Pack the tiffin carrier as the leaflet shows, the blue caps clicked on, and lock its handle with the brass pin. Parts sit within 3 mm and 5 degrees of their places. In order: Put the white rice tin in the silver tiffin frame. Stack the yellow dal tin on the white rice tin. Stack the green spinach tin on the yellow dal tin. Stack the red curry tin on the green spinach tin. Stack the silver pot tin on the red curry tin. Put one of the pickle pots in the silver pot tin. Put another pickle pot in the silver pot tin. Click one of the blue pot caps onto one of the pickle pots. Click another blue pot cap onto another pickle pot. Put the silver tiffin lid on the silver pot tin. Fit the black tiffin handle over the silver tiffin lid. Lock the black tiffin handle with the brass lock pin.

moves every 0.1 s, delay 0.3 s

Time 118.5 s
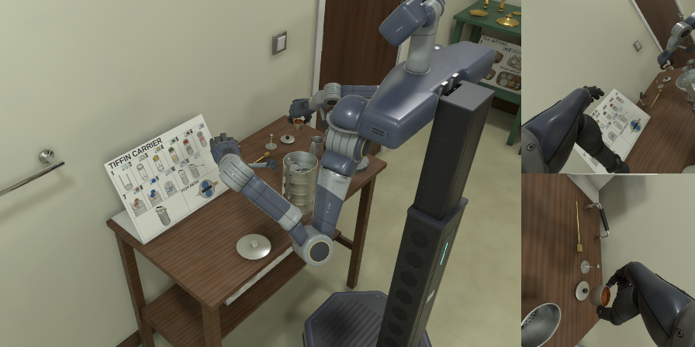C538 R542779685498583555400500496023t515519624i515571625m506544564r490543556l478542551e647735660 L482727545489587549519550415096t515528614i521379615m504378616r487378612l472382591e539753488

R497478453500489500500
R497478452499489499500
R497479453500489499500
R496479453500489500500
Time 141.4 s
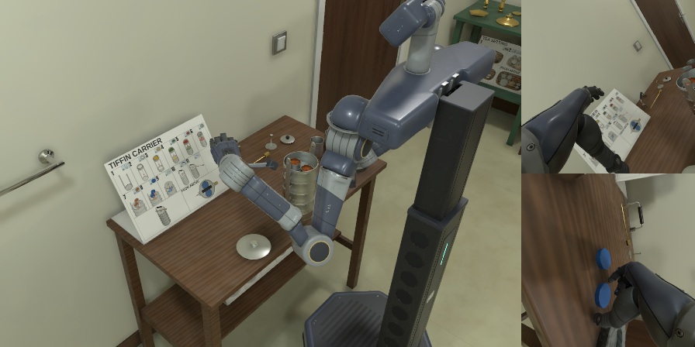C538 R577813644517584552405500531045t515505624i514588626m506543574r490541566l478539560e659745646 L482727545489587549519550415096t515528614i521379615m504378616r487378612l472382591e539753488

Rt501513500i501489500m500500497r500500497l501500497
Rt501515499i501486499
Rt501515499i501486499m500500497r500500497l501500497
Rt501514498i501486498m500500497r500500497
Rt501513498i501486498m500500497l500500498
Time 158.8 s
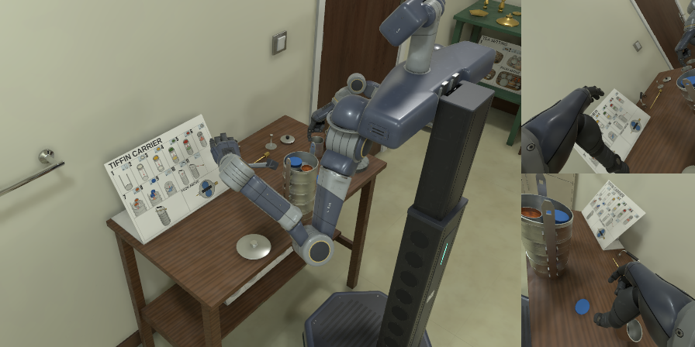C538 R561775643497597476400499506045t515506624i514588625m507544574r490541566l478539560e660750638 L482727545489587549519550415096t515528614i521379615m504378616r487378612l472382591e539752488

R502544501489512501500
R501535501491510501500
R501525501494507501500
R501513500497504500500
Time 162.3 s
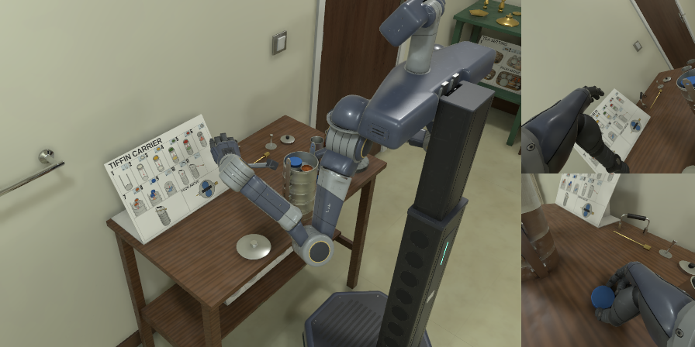C538 R559813638485588455405500531029t516515625i515573625m507544570r490540562l479539556e661757621 L482727545489587549519550415096t515528614i521379615m504378616r487378612l472382591e539752488

R501490499m500500497r500501497l500501498
R500478499500499500500
R499465497500496500500t501514498i503487498m500500497r500501498l500501498
R498455494500493500500t500509499i502491499r499501498l500501498
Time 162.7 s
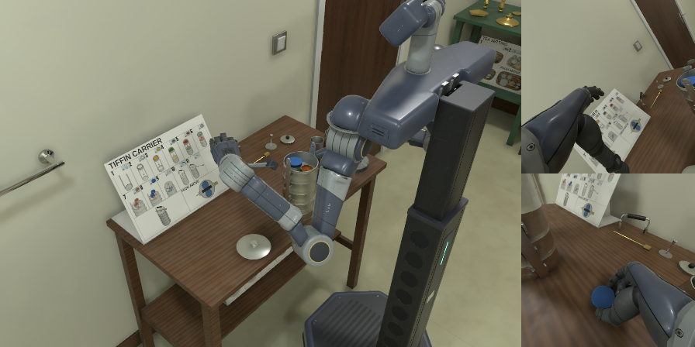C538 R559811638485588455405500531028t515515625i514573625m507544567r490541559l479540554e661757621 L482727545489587549519550415096t515528614i521379615m504378616r487378612l472382591e539752488

R497450491500489500500t500508499i501492499m500501499
R496450489500486500500t500510499i501490498m500501499r499501499
R496450488500485500500t500511499i501488498
R496450488500485500500t500510499i501490498e487484538
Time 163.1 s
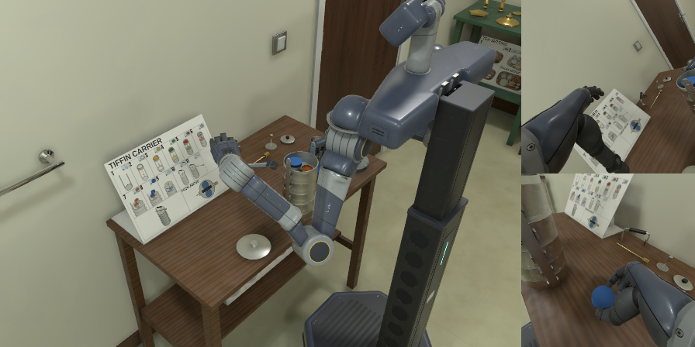C538 R558792635490588454402500520029t515515625i515574626m507544564r490542557l478541552e661755628 L482727545489587549519550415096t515528614i521379615m504378616r487378612l472382591e539752488

R496450488499485501500t501511499i502489498e484480540
R496450487499485501500t501513498i502487497
R495450487499486500500t501515498i502486497
R495451487499486500500t501516498i501485497r500501499
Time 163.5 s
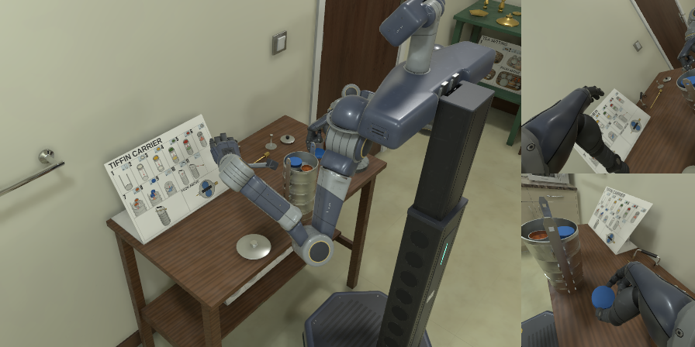C538 R557770630501589454400500497029t515515625i515573626m507545563r489542556l478541551e655748644 L482727545489587549519550415096t515528614i521379615m504378616r487378612l472382591e539752488

R495452484500484500500t501517497e470471532
R493456479500484500500e466470529
R489467469499484500500e461477520
R486480459499484500500e457485511
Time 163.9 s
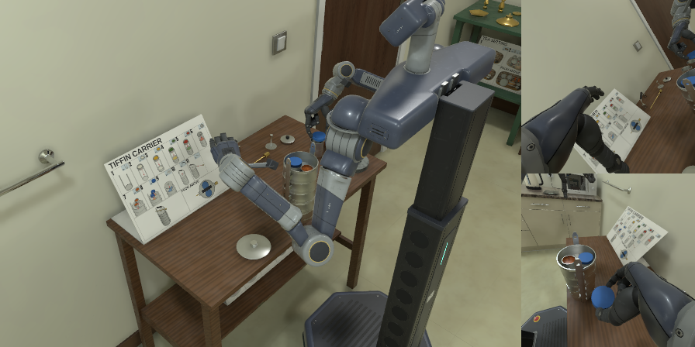C538 R554748624512589455403500474029t515515625i514573625m507545563r490543556l478541551e643736660 L482727545489587549519550415096t515528614i521379615m504378616r487378612l472382591e539752488

R484491453499484500500t501513498i502487497e456489504
R484498451499485500500t501511499i502488498
R484503451500486501500t501510499i502489498
R485507454500486501500t501512499i502488498
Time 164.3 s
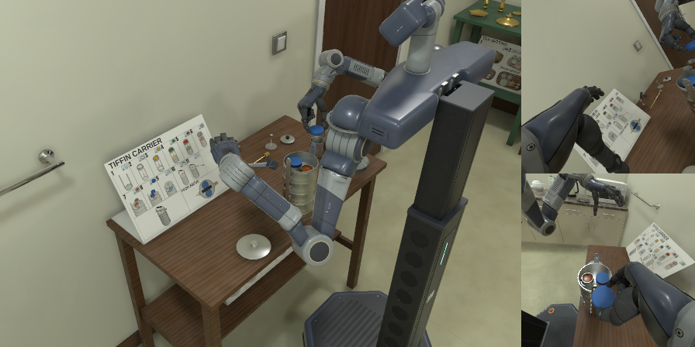C538 R549738608523588459413500451028t515516624i514573625m507545563r490543556l478541551e624728666 L482727545489587549519550415096t515528614i521379615m504378616r487378612l472382591e539752488

R489521465499487501500t501514498i502487497
R494534478499490501500t501515498i502485497e486511487
R499533490500494500500t501516498
R501524498500497500500
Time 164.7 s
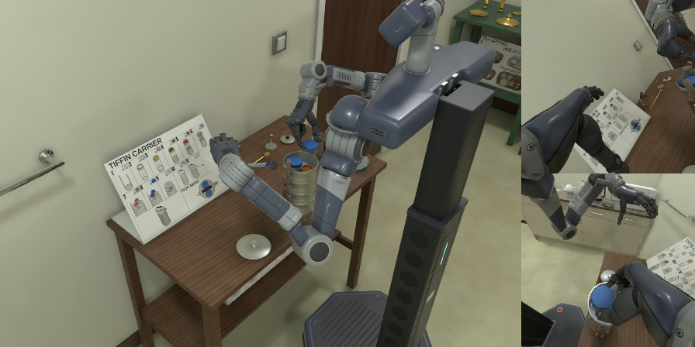C538 R542743588531588465426500433029t516515625i515573625m507545563r490543556l478541551e606728660 L482727545489587549519550415096t515528614i521379615m504378616r487378612l472382591e539752488

R502512500500499501500
hold
hold
hold
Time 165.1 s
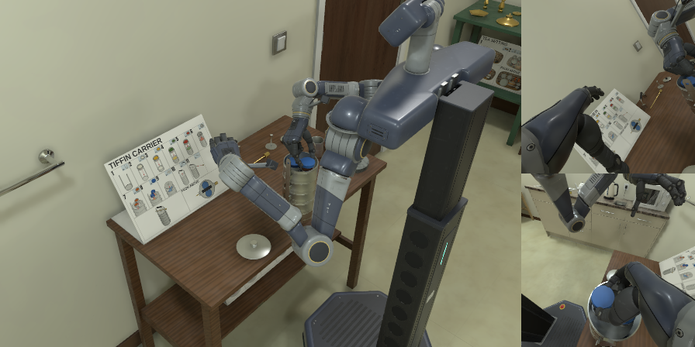C538 R541754586534588467430500428029t516515625i515573625m507545563r490543556l478541551e606731658 L482727545489587549519550415096t515528614i521379615m504378616r487378612l472382591e539753488

R501503502500500501500
R501507503501500502500
R501509502
R501508501
R501506500
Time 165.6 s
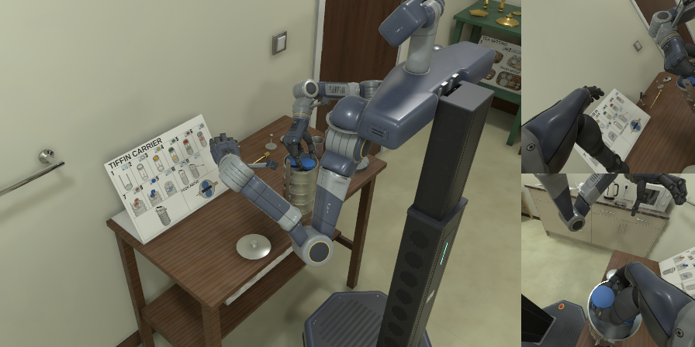C538 R541755586532589467430499428029t516515625i515573625m507545563r490543556l478541551e607732658 L482727545489587549519550415096t515528614i521379615m504378616r487378612l472382591e539753488

R502505500
R502504500
R501504500
hold
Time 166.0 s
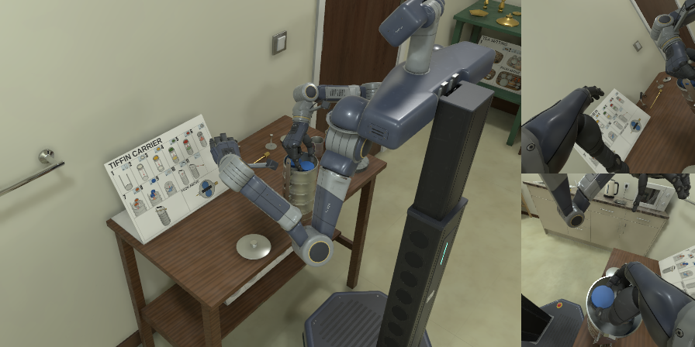C538 R541758586532589468430499428029t516515625i515573625m507545563r490543556l478541551e608734657 L482727545489587549519550415096t515528614i521379615m504378616r487378612l472382591e539753488

hold
hold
Rt500508499i500492499
R502500500t499500500i500499500
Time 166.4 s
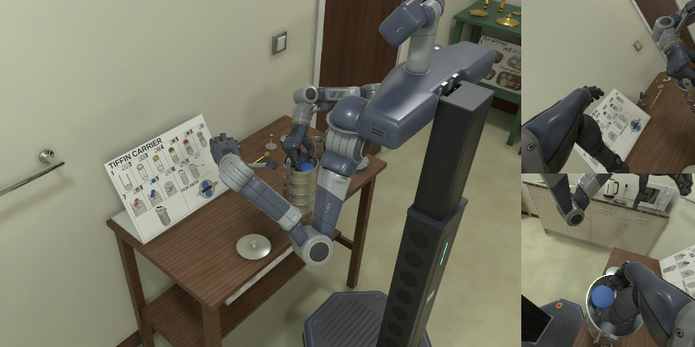C538 R541760586532589468430499428030t516515625i515574626m507545563r490543556l478541551e608734657 L482727545489587549519550415096t515528614i521379615m504378616r487378612l472382591e539752488

Rt500498500i500501500
Rt500497500i500503500
Rt500497500i500504500
Rt500497500i501506500m500499503r500499502l500499502
Rt499500500i500504500m500499506r501497503l500499504
Rm500500506r500498506l500499503
R501497500m500500506r500499504l501498503
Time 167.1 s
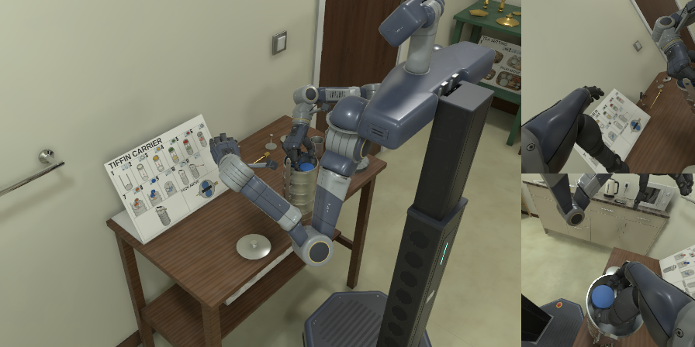C538 R541760587532589468430499428036t516511625i515578626m507545564r490543556l478541552e608734657 L482727545489587549519550415096t515528614i521379615m504378616r487378612l472382591e539753488

R501492500t500501500m500500505l501498503
R503489500t500509500i500491500m500499504r500500505l501499504
R505490499t500512500i500489500
R505493500t500501500i500498500
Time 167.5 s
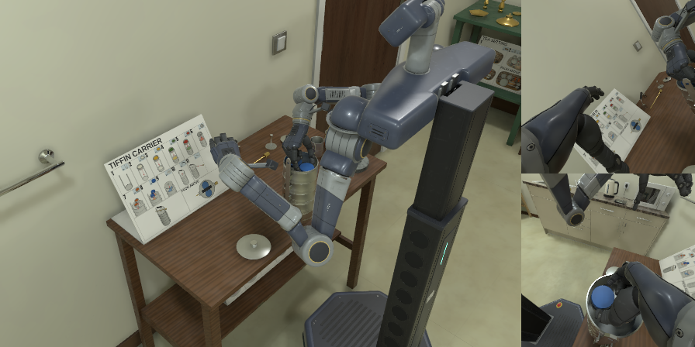C538 R541758587532589468430499428035t515512625i515580626m507544572r490540562l478539556e608734657 L482727545489587549519550415096t515528614i521379615m504378616r487378612l472382591e539753488

R503496500t500509498i501491498m500500499r500501500l500501500
Rt500503500i500497500m499500500r500500501l500500501
Rt500504500i500498500
Rt500509500i500497500
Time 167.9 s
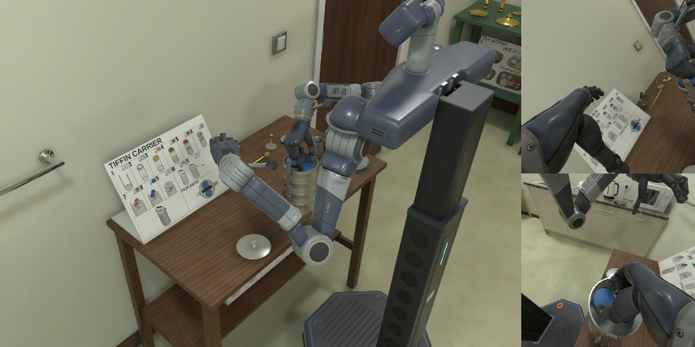C538 R542755586532589468430499428022t515520624i515571625m507543574r490540566l479539559e608733657 L482727545489587549519550415096t515528614i521379615m504378616r487378612l472382591e539753488

Rt500507500i500495500
Rr500500499
Rt500503500i500496500
Rt500502499i500497499
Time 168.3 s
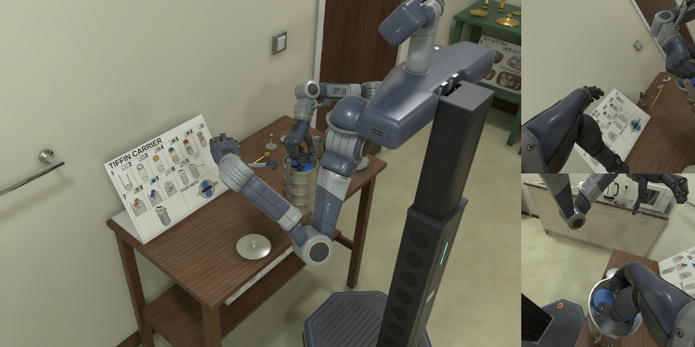C538 R542755586532589468430499428010t515530624i515566625m506543574r490540567l478539560e608733657 L482727545489587549519550415096t515528614i521379615m504378616r487378612l472382591e539753488

Rt500510497i501490497m500501498r500500498l501501498
Rt500501500i500498500m500501501r500500501l500501500
Rt501505499i501495499m501500500r500500499l500500499
Rt501514495i502487495m500500498r500500498l500500498
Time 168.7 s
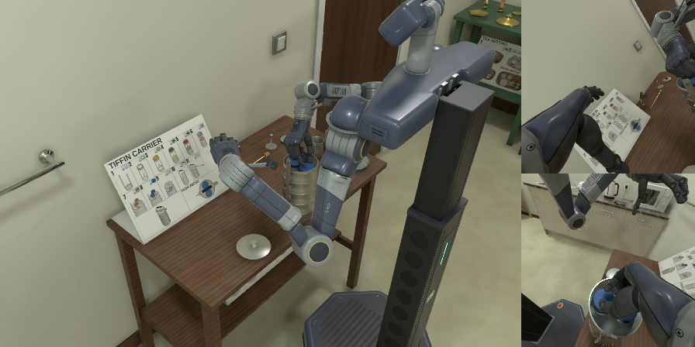C538 R542755586532589468430499428002t515534623i516560624m506543573r490540565l479539560e608733657 L482727545489587549519550415096t515528614i521379615m504378616r487378612l472382591e539753488

Rt500501500i500499500m500500501r500500501l501500500
Rt501506498i501494498m500500499r500500499l501500499
Rt500492503i499507503m500500502r500500502l500500502
Rt499492502l500500501
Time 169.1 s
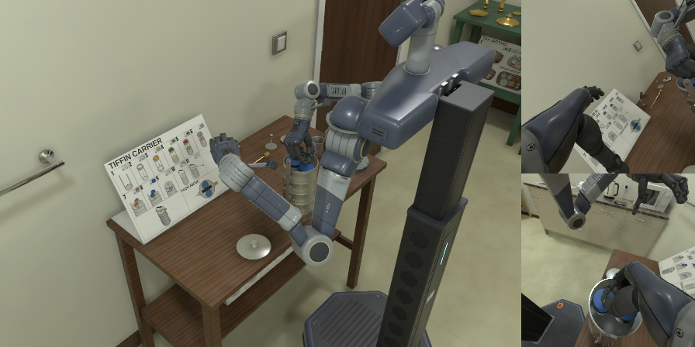C538 R542755586532589468430499428000t516540622i517554623m506543573r490540565l479539558e608733657 L482727545489587549519550415096t515528614i521379615m504378616r487378612l472382591e539753488

Rt499493502
hold
R502501500
R502505500e502499501
R501508500
